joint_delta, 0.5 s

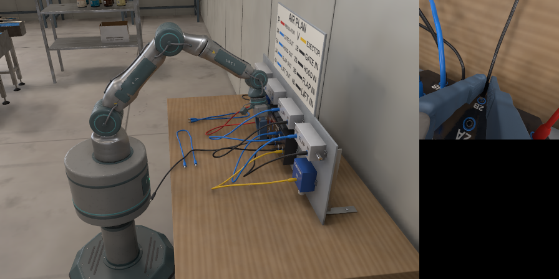R joints -6 36 87 -18 52 10, 665 0 868, 12 -24 -96, -8 97 -25, 8. Torso joints 50. Base. Camera 444 -1384 1663, 0 87 -50, 100 -1 -1

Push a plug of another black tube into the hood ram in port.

R499507494500499501497 B500500500
